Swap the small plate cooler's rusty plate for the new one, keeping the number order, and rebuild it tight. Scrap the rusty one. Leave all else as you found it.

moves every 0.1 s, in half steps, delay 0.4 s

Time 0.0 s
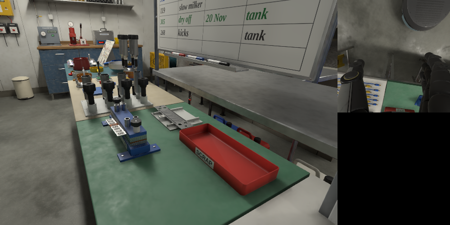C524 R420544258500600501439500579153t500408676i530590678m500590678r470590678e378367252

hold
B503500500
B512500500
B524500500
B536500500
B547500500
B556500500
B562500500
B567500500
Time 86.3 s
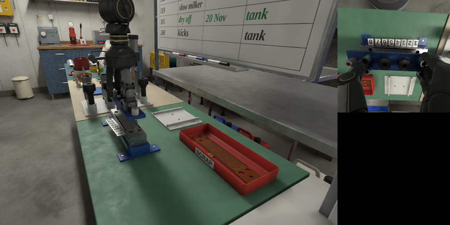C524 R461557412500600500452500588141t500418677i530580679m500582678r470580679e432379383

R500498498
R500502498
R500506498
R500506500
R500506500
R500506500
R500508500
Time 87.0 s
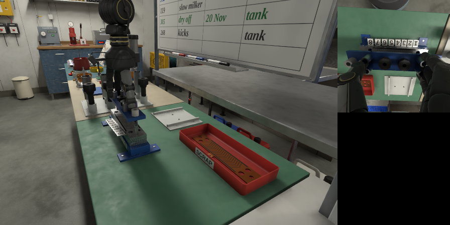C524 R461558412500600500452500587141t500418677i530579679m500582678r470580679e432380383

R500508500
R500506498500500498500
R498504498
R495504497503500495500
R495502497504500491500
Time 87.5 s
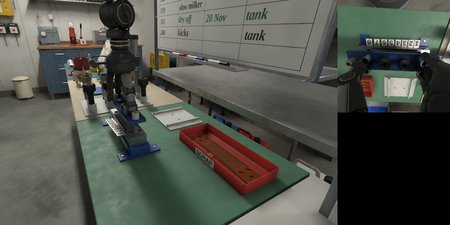C524 R461561412500600500452500587141t500418677i530579679m500582678r470580679e433382384

R495502497504500491500
R494502499
R498506498
R500508498
R500510498
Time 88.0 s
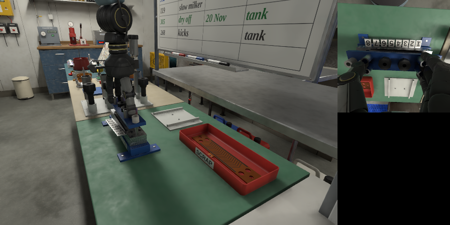C524 R461563412503600502452500588141t500418677i530579679m500582678r470580679e432383387

R498508500
R500508500500500502500
R500506500499500504500
R502506500497500507500
R502506502495500507500
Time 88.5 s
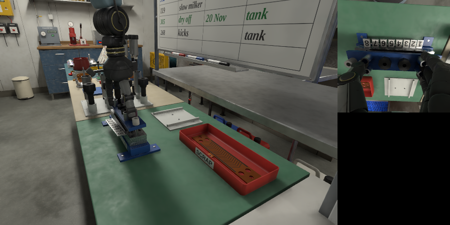C524 R460566412506600502452501587141t500418677i530579679m500582678r470580679e432385389

R502508502497500507500
R500508502499500504500
R502508500
R500506500
R500504500
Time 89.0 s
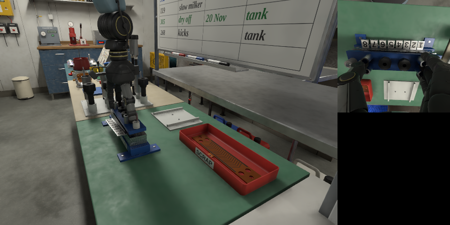C524 R461568412502600501452500587141t500418677i530579679m500582678r470580679e435388388

hold
hold
hold
R500502498t500534505i500487503m500481504r500487503
Rt500517505i500499501m500488504r500502501
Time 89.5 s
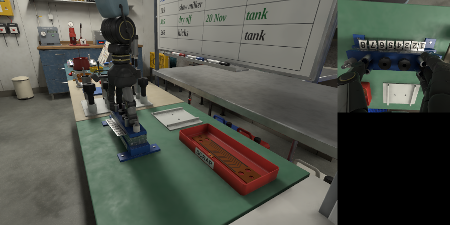C524 R461571412500600500452500587141t500418677i530579679m500582678r470580679e437391388

Rt500504503i500522494m500498503r500517495
R498502500t500497501i500533486m500505500r500529489
Rt500490498i500536481m500505500r500536481
Rr500524486
Ri500513490m500502500r500515489
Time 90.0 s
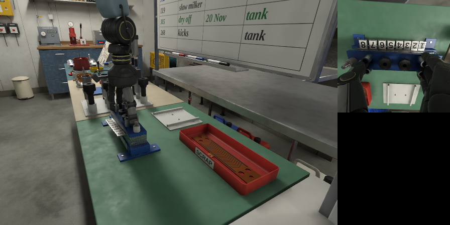C524 R461571412500600500452500587143t500418678i530582678m500584678r470583679e437391387

Rt500497499
Rr500503497
R500492500t500504500m500496500
R500476500t500508500m500493500
R498458500t500510500m500491500
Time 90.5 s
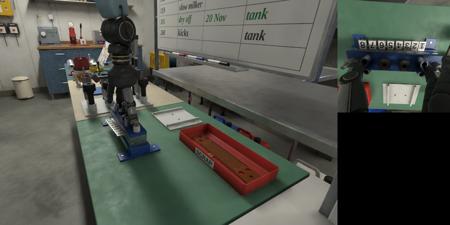C524 R461572412500600500452500587153t500408676i530623658m500591678r470623659e437392388

R497446503500502500500t500510500m500502500e476454493
R495452505500518500500t500505502i500499501m500491503r500503497
R496472509500544500500t500517504i500497503m500467505r500500499
R494492512500572500500t500530505i500494505m500444502r500496503
R495500513500596500500t500496498i500501499m500511497r500505496
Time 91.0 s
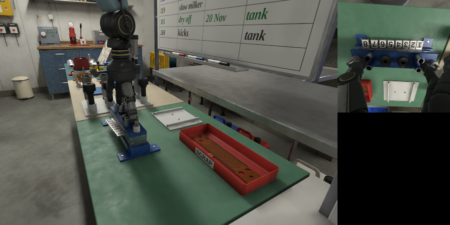C524 R461566412500600500452500588144t500416676i530624657m500583678r470621660e436388387

R491500514500608500500t500490496m500527495
R492500512500612500500t500489495m500527494
R494500510500608500500t500502497m500503496
R494502510500604500500t500508499m500494499
R494502510502586500500t500510500m500491500
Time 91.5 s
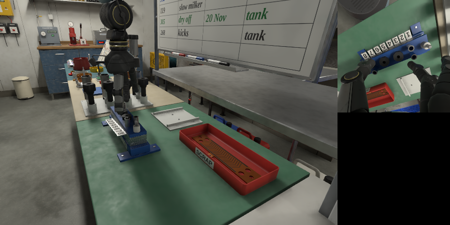C524 R459561415500600500508500600108t500431680i530622659m500561683r470618663e429382391

R496500509502560500500t500510500m500490500
R499500504500532500500m500489500
R498500502500512500500m500489500
Rt500504500m500489500
Rt500506500m500489500
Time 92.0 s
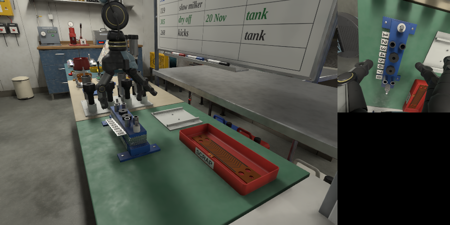C524 R458562417500600500582500557113t500433676i530624657m500568678r470623659e421383401

Rt500507500m500488500
Rt500508500m500488500
Rt500508500m500488500
Rt500508500m500489500
Rt500509500m500495500
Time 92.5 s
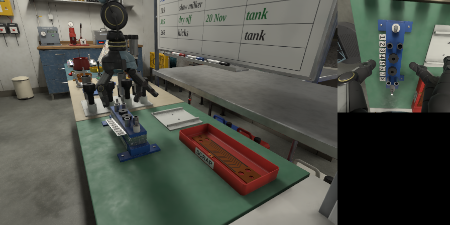C524 R457562418500600500587500549088t500440676i530624657m500552678r470623659e419384402

Rt500510500m500496500
Rt500511500
Rt500505499i500500501m500491498
Rt500517496i500497503m500472491r500498501
Rt500502500i500500501m500501500r500502498
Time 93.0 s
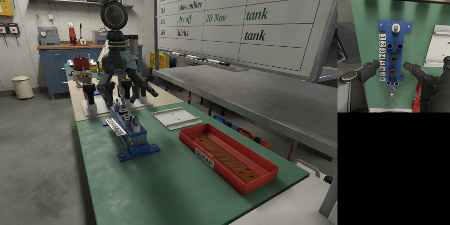C524 R457562418500600500587500549062t500452676i530624657m500537678r470623659e419384402

R500508500t500502500m500506502
R498518500t500498501i500501499m500515504r500503497
R498532498r500505496
R498542500i500502498
R500538500
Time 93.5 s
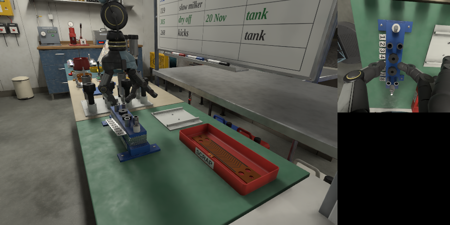C524 R457562418500600500587500549031t500466674i530623658m500520674r470620662e419384402

R500528500
R500514500
hold
hold
Rm500499500r500501499
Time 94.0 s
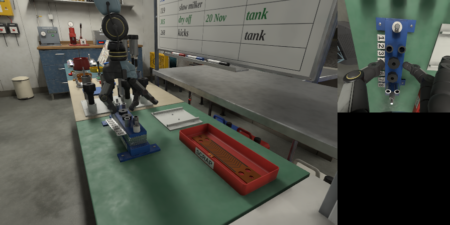C524 R457570418500600500587500549048t500464675i530622659m500534678r470623658e423390404

Rt500504500m500495500
Rt500508500m500492500
Rt500510500m500490500
Rm500494500
Rt500502500i500502498m500495499r500501499
Rt500505498i500498501m500489496r500498501
Rt500509497i500494505m500483494r500494505
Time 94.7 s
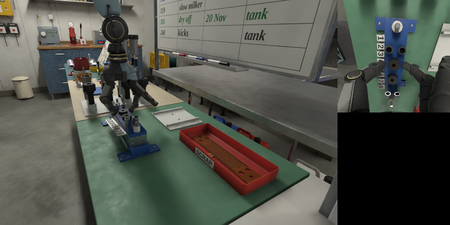C524 R457571418500600500587500549041t500467675i530622659m500530678r470623659e424392404

Rt500510497i500493506r500492506
Rt500511497i500494504m500483495r500494505
Ri500495503r500496503
Ri500495503r500498501
Ri500492505r500498501
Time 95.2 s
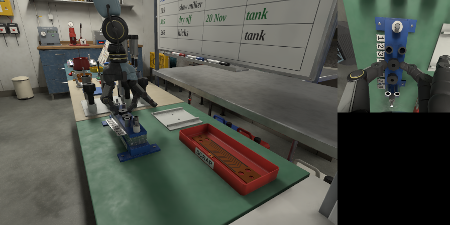C524 R457571418500600500587500549030t500471675i530617664m500525677r470617663e424392404

Ri500492505
R500490500i500493504r500496502
R500476500r500495503
R498456502i500497501r500494503
R495444505i500497501r500495503
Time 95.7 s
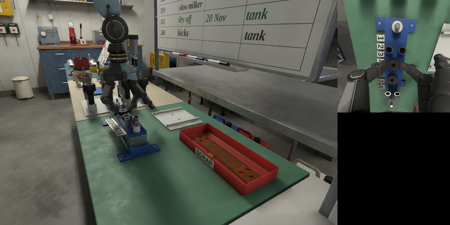C524 R457571418500600500587500549030t500472675i530609669m500524678r470609670e424392404

R490450519500488500500i500497501r500496502e463464508
R483468533498470500500i500496502r500496502e466478514
R476486547498450500500e473492516
R472492556500438500500e479498517
R470494560500434500500i500498500r500498501
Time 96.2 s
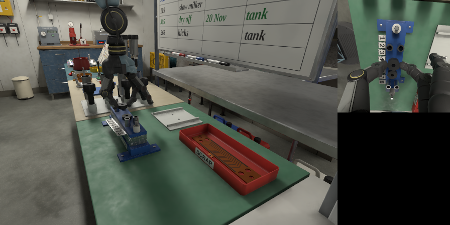C524 R457564418500600501587500549030t500472675i530599674m500524678r470602673e420385403

R470496560500436500500
R476502547500452500500
R481508533500470500500
R490518519500486500500
R495528507
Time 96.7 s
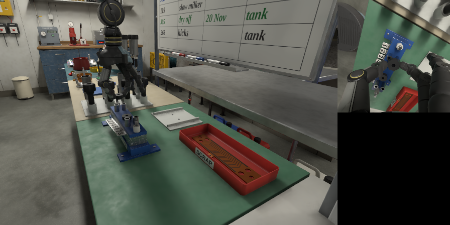C524 R451559430500600500558500581030t500472675i530595676m500524678r470598675e413382407

R500530500
R502524498
R502514498500520500500
R502506498500544500500
R502500498502564500500
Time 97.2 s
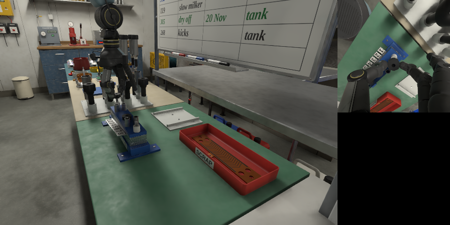C524 R446562438500600500536500593030t500472675i530594676m500524678r470597676e412386410

R502500498502576500500
R502500498500574500500
R502500498500560500500t500508498m500487496r500499500
R500500498500536500500t500503499m500495499
Rt500499500m500501500r500501500
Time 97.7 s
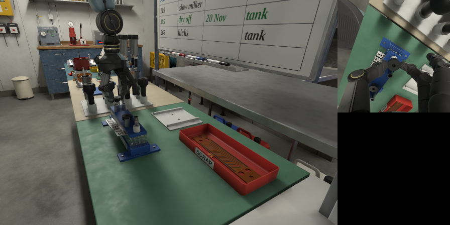C524 R446565438500600500559500581029t500473675i530594676m500525678r470597676e411388413

Rr500501500
R502500500500500500500t500499500m500501500
Rt500499500
Rt500497500i500504498m500503500r500503498
R500500500t500493500i500512495m500507500r500510494
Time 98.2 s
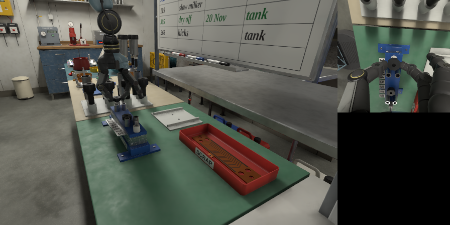C524 R447565438500600500587500549030t500472675i530594676m500525678r470596676e407389416

Rt500491500i500519490m500507500r500516490
Rt500495500i500516490m500505500r500516490
Ri500516489r500515489
Ri500512491r500512491
Ri500508493
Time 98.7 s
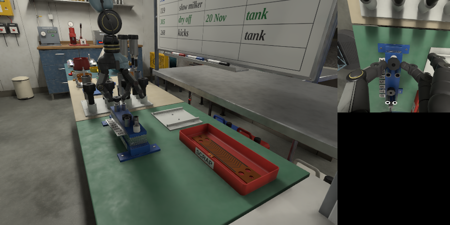C524 R447565438500600500587500549035t500470675i530596675m500528678r470599675e407389416

Ri500503497r500504496
hold
Ri500503497r500502498
Ri500503497
R501500504
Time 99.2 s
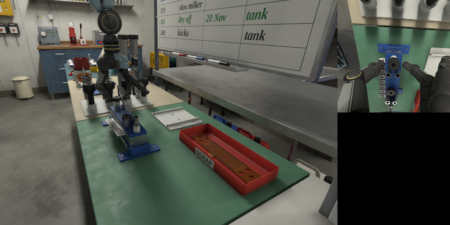C524 R447565438500600500587500549048t500463676i530621660m500534678r470623658e407389416

R509502529i500503497
R517506558i500506494
R532506560
R547502543i500507494
R559500507t500504500
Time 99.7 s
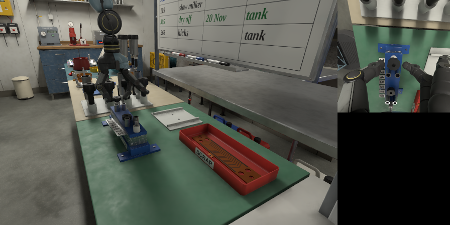C524 R447565438500600500587500549048t500463676i530618662m500534678r470623659e407389416

R560500474t500505500i500504497e529510485
R544502443t500505500i500503497
R517504429
R482504437t500495501
R456504459t500493502
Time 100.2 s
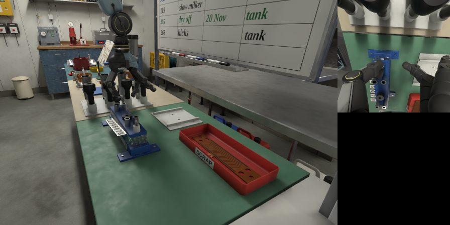C524 R454566450499600500588500548050t500461676i530622659m500534678r470623658e406396421

R441502493t500492501
R441500520t500492501
R456500551t500493501
R480502568
R515502558t500502500
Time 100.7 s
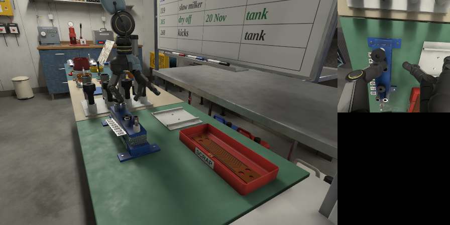C524 R457567437500600501587500548043t500469675i530625657m500534678r470623658e412393415

R543500535t500505499
R556498504t500506499
R560500476t500508499
R545502447t500507499
R529502418t500505499
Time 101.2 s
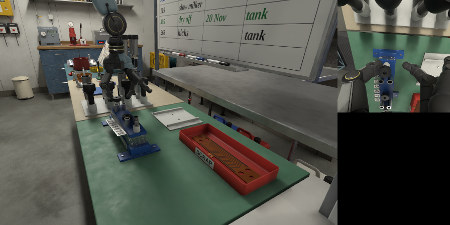C524 R449567446500600500587500549054t500457677i530625657m500534678r470623658e404394421

R486502429
R455502457t500495501
R441502495t500496501
R441502521t500495501
R456500551e453508537
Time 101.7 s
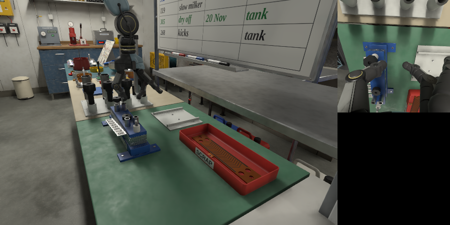C524 R461567444500600500588500547042t500469675i530625657m500534678r470623658e412395416

R480500568
R516500560
R545500537t500505499
R559500505
R562500476t500506499
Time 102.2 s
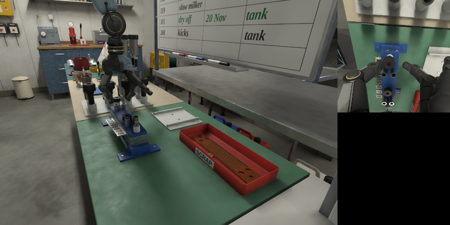C524 R449567440500600501587500549052t500459676i530625657m500534678r470623658e408392417

R545500447
R524502425
R485504434t500495501
R454504459t500493502
R443500494
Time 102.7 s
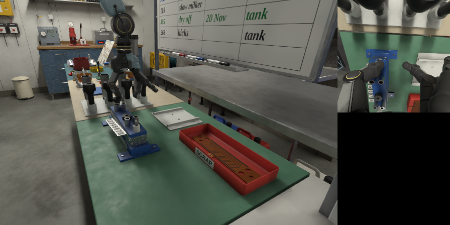C524 R457567449500600501588500548046t500465675i530625657m500534678r470623658e407397420

R443500521t500494501
R458500550
R482500566
R517500558t500503500
R543500537t500505500
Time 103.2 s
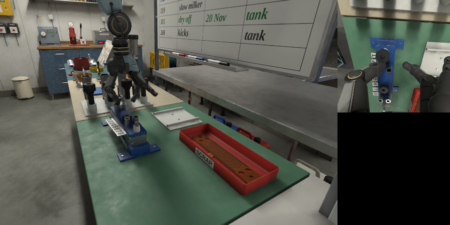C524 R456567436500600501587500549045t500466675i530625657m500534678r470623658e411392415

R557500508t500506499
R560500476t500508499
R545500447t500508499e534498476
R529502420
R487502431
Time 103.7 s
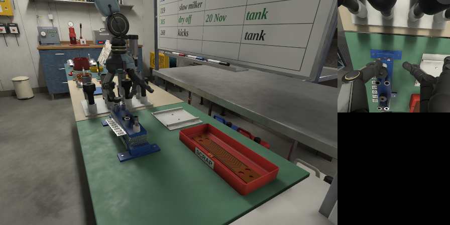C524 R452567449499600500587500549054t500457677i530625657m500534678r470623658e405396421

R458502458t500494501
R443502494t500495501
R443500521t500494501
R456500551t500495501
R481500570t500499500
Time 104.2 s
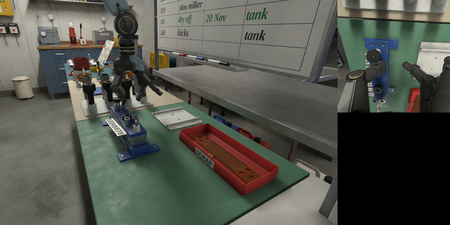C524 R461567439500600501588500548041t500470675i530625657m500534678r470623658e412395415

R516500560
R546498539t500504499
R559498505t500505499
R562500476t500507499
R547500444t500506499
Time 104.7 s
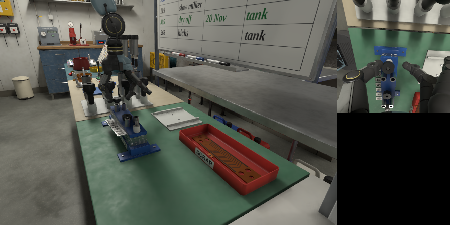C524 R449567442500600501587500549052t500459677i530625657m500534678r470623658e405393420

R522502423
R484504430t500495501
R454504451t500493501
R435498484t500495501
R427494512t500495501
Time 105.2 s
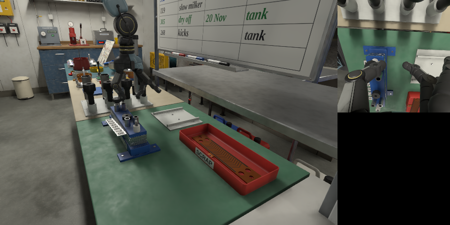C524 R459567448500600500588500548044t500468675i530625657m500534678r470623658e409397419

R449496518t500496501
R478500511t500498501
Rt500501500
Rm500498500r500501499
Rt500505500m500495500
